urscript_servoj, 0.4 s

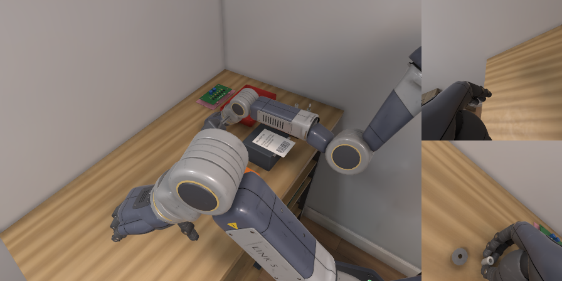R joints -17 32 45 65 -23 -52 2, 601 -309 19, 0 0 -100, 91 -41 0, 9, tips 15 34 125, 24 58 125, 6 58 126, -10 43 56, -22 41 51. L joints -4 42 -3 99 -2 -104 6, 553 155 276, 0 0 -100, -100 0 0, 96, tips 15 12 123, 21 -106 124, 4 -106 125, -13 -107 122, -28 -104 102. Torso joints 698. Base. Camera 375 325 697, 26 -66 -71, -96 -28 -9
servoj([-0.3003, 0.5505, 0.7808, 1.1378, -0.4050, -0.9035, 0.0430]) # right
rq_move(231) # right
set_thumb([0.015, 0.034, 0.125]) # right
set_index([0.024, 0.058, 0.125]) # right
set_middle([0.006, 0.058, 0.126]) # right
set_ring([-0.010, 0.043, 0.056]) # right
set_little([-0.022, 0.041, 0.051]) # right
servoj([-0.0669, 0.7248, -0.0593, 1.7302, -0.0367, -1.8115, 0.1039]) # left
rq_move(0) # left
set_thumb([0.015, 0.012, 0.123]) # left
set_index([0.021, -0.106, 0.124]) # left
set_middle([0.004, -0.106, 0.125]) # left
set_ring([-0.013, -0.107, 0.122]) # left
set_little([-0.028, -0.104, 0.102]) # left
set_torso([0.698])
set_base([0.000, 0.000, 0.0000])

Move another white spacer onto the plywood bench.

servoj([-0.3060, 0.5631, 0.7720, 1.2166, -0.3967, -0.9877, 0.0212]) # right
rq_move(195) # right
set_thumb([0.015, 0.028, 0.125]) # right
set_index([0.024, 0.065, 0.125]) # right
set_middle([0.006, 0.066, 0.126]) # right
set_ring([-0.010, 0.040, 0.062]) # right
set_little([-0.021, 0.039, 0.056]) # right
servoj([-0.0670, 0.7247, -0.0593, 1.7311, -0.0367, -1.8122, 0.1039]) # left
set_base([0.000, 0.000, -0.0002])
